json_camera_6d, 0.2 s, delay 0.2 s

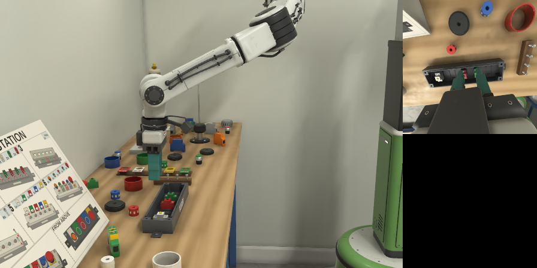R -122 104 1131, -2 97 24, 5 -24 97, 29. Base. Camera 459, -3 -97 -23
{"arm": {"position": [-0.122, 0.104, 1.131], "rotation": [-0.998, -0.028, 0.049, 0.054, -0.237, 0.970], "gripper": 0.029}, "base": [0.000, 0.000, 0.000]}

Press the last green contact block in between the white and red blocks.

{"arm": {"position": [-0.198, 0.077, 1.194], "rotation": [-0.989, -0.087, -0.118, -0.096, -0.228, 0.969], "gripper": 0.029}, "base": [0.000, 0.000, 0.000]}
